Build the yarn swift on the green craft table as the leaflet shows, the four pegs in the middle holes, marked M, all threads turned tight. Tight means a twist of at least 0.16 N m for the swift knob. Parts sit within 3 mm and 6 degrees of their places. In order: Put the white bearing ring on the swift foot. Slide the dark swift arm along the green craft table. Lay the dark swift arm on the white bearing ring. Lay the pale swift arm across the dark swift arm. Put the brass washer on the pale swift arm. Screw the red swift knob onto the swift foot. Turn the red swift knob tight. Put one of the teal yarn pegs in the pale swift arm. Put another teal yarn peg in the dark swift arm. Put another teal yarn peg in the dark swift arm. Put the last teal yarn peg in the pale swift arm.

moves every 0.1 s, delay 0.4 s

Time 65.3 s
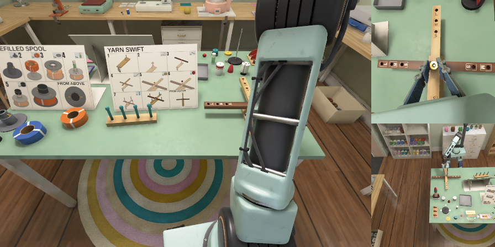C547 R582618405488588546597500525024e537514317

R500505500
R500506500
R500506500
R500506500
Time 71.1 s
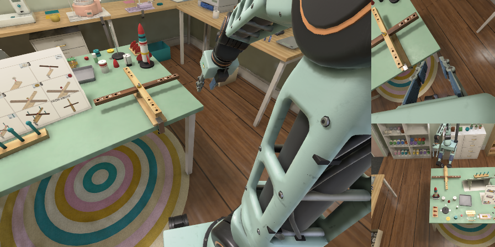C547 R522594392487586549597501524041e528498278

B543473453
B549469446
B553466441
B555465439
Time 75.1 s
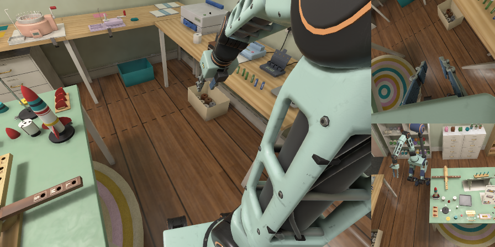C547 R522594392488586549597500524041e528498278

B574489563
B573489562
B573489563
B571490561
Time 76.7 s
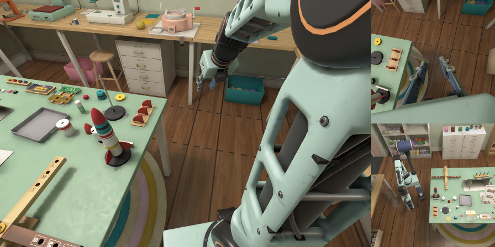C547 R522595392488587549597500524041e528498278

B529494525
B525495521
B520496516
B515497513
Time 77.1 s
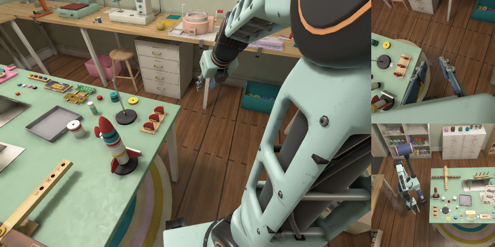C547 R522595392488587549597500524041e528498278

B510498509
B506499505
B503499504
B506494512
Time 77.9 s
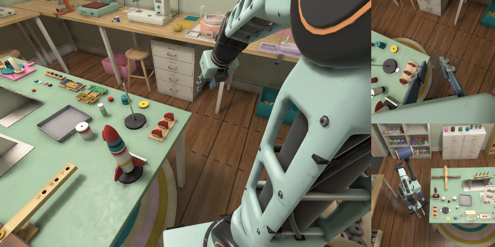C547 R522595392488586549597500524041e528498278

B536469567
B537468569
B537469568
B534472562
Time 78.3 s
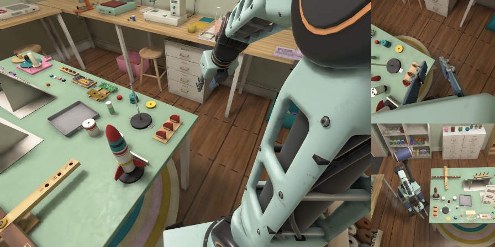C547 R522594392488586549597500524041e528498278

B529475554
B523480543
B516486530
B508493515
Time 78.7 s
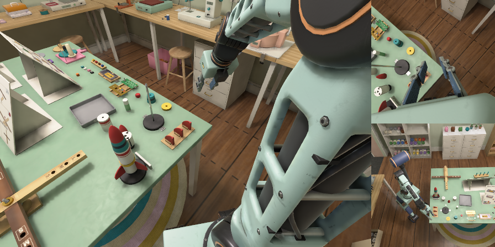C547 R522595392488586549597500524041e528498278

hold
hold
hold
hold
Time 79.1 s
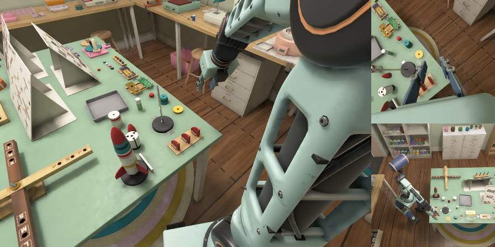C547 R522595392488587549597500524041e528498278

R499500501500500500505
R494503505500498500500
R486506510500494500500
R475511519500489500500
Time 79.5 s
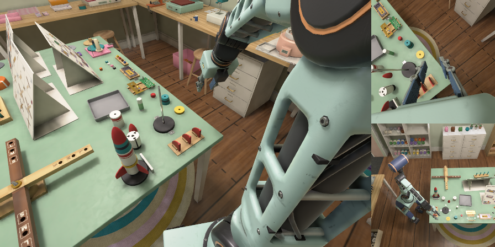C547 R522594392488586549597500524041e528498278

R465514527501486501500
R459518533501484501500
R458518533501482501500
R457518533502482501500
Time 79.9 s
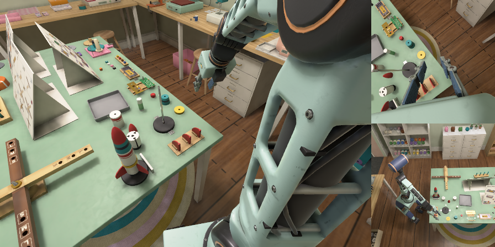C547 R520596394486586548596500527046e526499281

R456518534502482501500
R456518534502482501500
R456518534502482502500
R456517534502482502500
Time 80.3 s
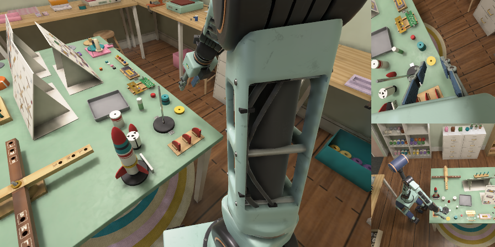C547 R503602407475586544587500549046e517504298

R457517535501482502500
R457518534501482501500
R459519532502483501500
R466521526502486502500
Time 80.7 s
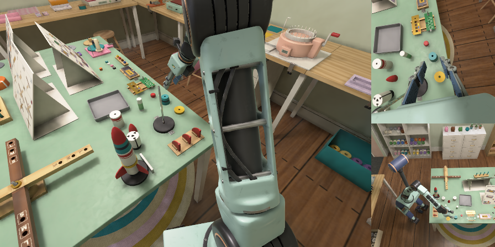C547 R485610422463585537571500571046e512515316

R477525520501490502500
R487527512501494501500
R495526505
R499517501
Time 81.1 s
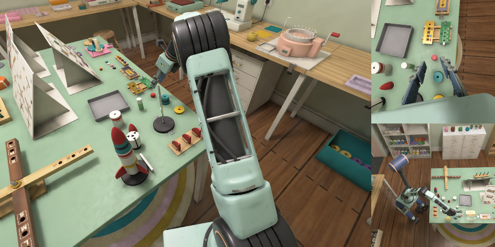C547 R466618436454585526549500587046e507534335

R500509500
R500504500
hold
hold
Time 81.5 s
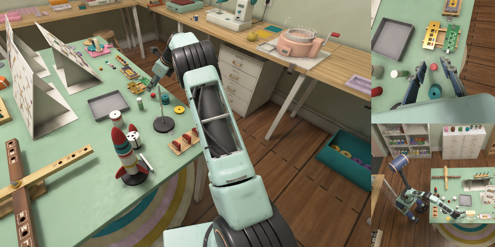C547 R460629442451585521540500592046e506547344

hold
hold
R500502499
R501504497
R501507496
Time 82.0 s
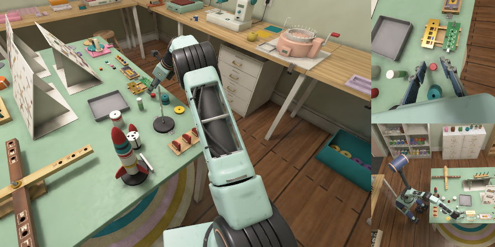C547 R459632442451584522540500592046e507548344

R501510496
R501513498
R501513499
R500511499
R499506500
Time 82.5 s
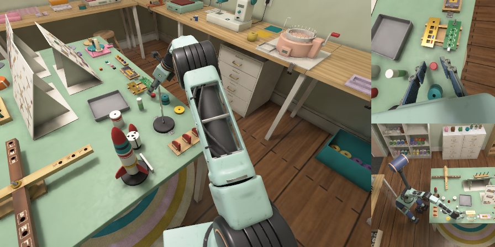C547 R460633441451584522540500591046e507547344

R499503500
hold
R500500500
R500499500500500501470
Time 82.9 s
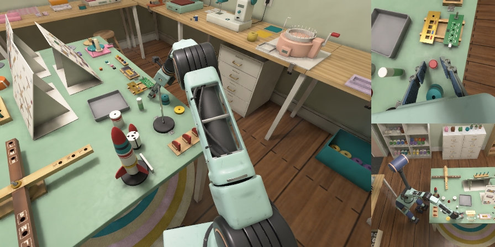C547 R460639440451584522540500591046e507549344

hold
hold
hold
hold
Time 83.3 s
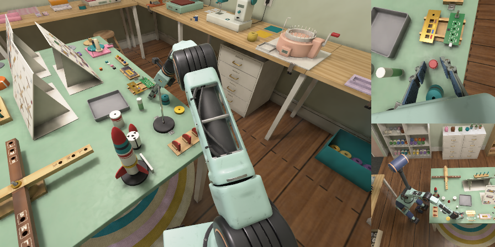C547 R460640440451584522540500592046e507549345

hold
hold
hold
R500494501
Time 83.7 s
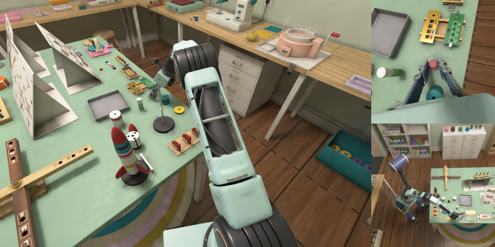C547 R460639440450584522540500592027e507549345

R500486500
R502475500500500499500
R505469498500501499500
R515467496500503499500
R528471492500505499500
R542476488500508500500
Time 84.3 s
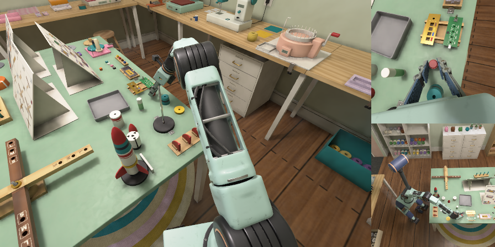C547 R460635440450584522541500591027e507548344

R551480485499510500500
R555483484499510500500
R556484484499511499500
R556483484499511499500
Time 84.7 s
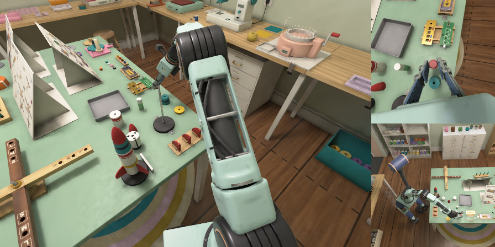C547 R469622438452584526546499589027e509538339

R556483484499511500500
R557483484499511500500
R556484484500510499500
R556484484500511499500
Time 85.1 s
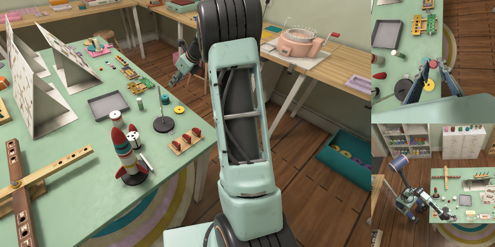C547 R492614431457584533560499580027e518523328

R556483484499511500500
R556483484499511500500
R556484484499511499500
R556483484499511499500
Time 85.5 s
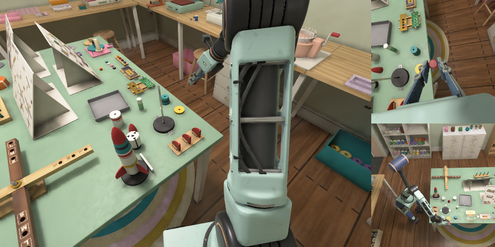C547 R517607423463584540572499569027e525514318

R555484484500511500500
R554484485500510500500
R549485486500509500500
R536489490499507500500
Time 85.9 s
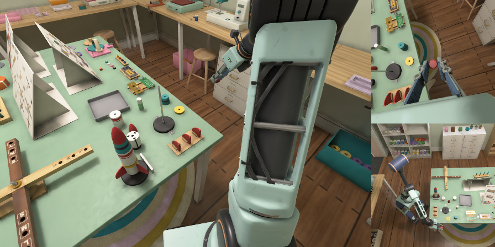C547 R541600416470584545583499556027e531509310

R523494494499505500500
R510498498
R503499499500501499500
R500500500
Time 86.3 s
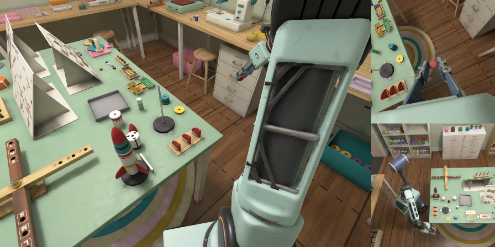C547 R563593409477584549590500543027e535506305

hold
hold
hold
B498502497
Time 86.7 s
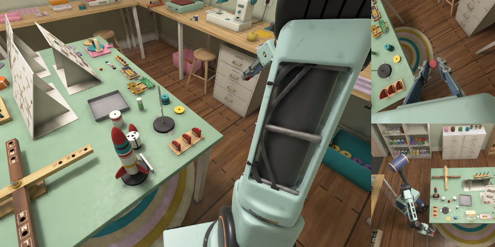C547 R567592408479584549592500540027e536506304

B494507488
B487514476
B481521463
B476527452
B473531445
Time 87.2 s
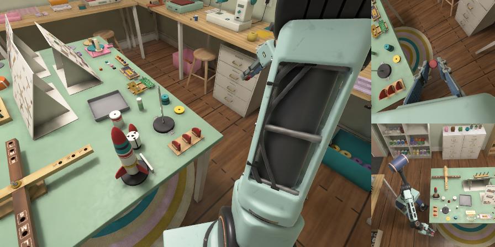C547 R567592408479584549592500540027e536506304

B470534440
B469536438
B469536438
B472533442
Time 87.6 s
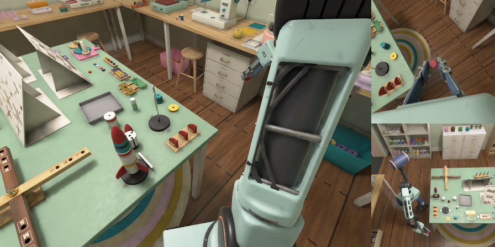C547 R567592408479584549592500540027e536506304

B475529449
B479524457
B484518468
B490510481
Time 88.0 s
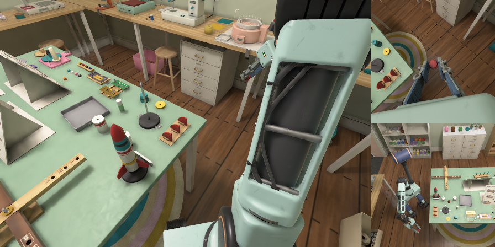C547 R567592408479584550592500540027e536506304

B496503493
B497501497
B494501495
B488503490
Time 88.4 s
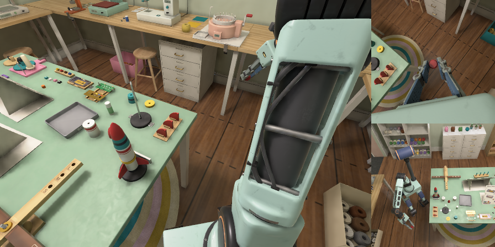C547 R567592408479584550592500540027e536506304

B483504486
B479506483
B474507479
B469508475
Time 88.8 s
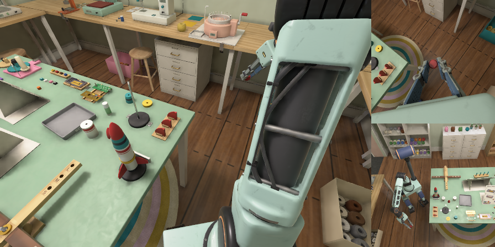C547 R567592408479584549592500540027e536506304

B466509472
B463510469
B458512465
B454513462
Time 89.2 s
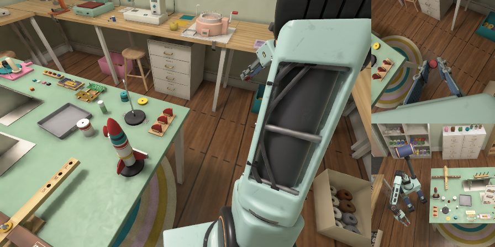C547 R567592408479584549592500540027e536506304

B451514459
B449514457
B444516454
B441517451
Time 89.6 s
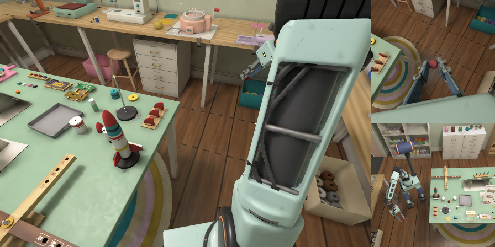C547 R567592408479584549592500540027e536506304

B440517450
B437518447
B435519445
B432521443
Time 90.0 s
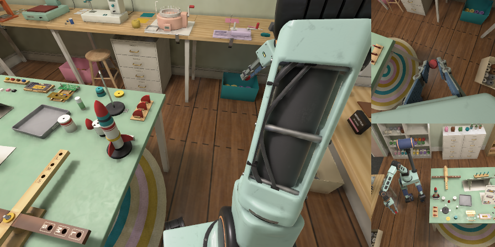C547 R567592408479584549592500540027e536506304

B432520444
B430521442
B428521440
B429521440
